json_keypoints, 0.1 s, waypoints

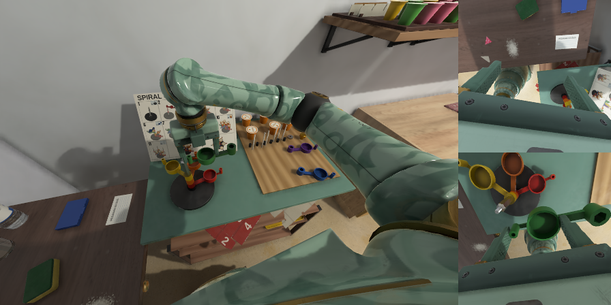R 433 -56 234, 0 -1 -100, -5 -100 1, 83. L 361 387 347, 0 0 -100, 89 -45 0, 110. Base. Camera 125 -28 576, 62 -24 -75, -36 -93 0
{"right": {"points": [432.6, -55.3, 353.5, 435.1, -4.9, 233.1, 430.0, -107.9, 234.0]}, "left": {"points": [360.8, 386.7, 466.7, 418.9, 357.0, 346.8, 303.1, 416.1, 346.5]}, "base": [0.0, 0.0, 0.000]}

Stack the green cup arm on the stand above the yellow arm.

{"right": {"points": [436.9, -23.1, 365.0, 438.0, 25.5, 245.0, 436.7, -71.5, 245.0]}, "left": {"points": [360.7, 386.2, 467.2, 418.3, 356.6, 347.1, 302.8, 416.1, 347.3]}, "base": [0.4, 0.5, 0.000]}
